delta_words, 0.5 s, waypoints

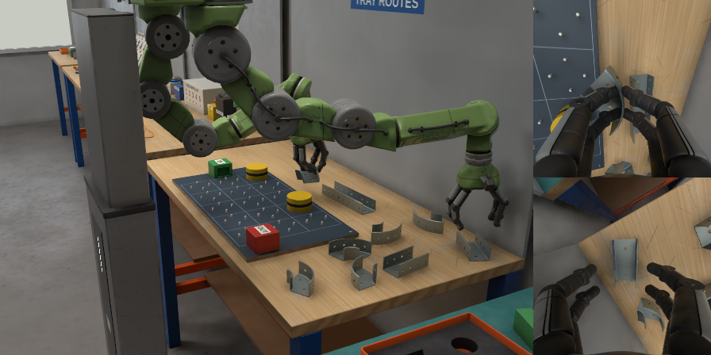R 498 570 1267, 8 100 2, -100 8 -1, 70, tips 18 -43 147, 18 43 147, -18 43 147, -18 -43 147. L 132 553 1639, 21 97 13, 87 -24 42, 0, tips 19 5 146, 18 -8 146, -18 -7 146, -18 6 146. Base. Camera 1475, -1 34 94, 100 2 0

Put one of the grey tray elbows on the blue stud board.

R right 1 open 1t500500500i500500500m500500500r500500500 L left 78 down 14 near 13 tipnear 1 cw 42 tipleft 14t500478488i500532480m500531481r500472482 B500500500
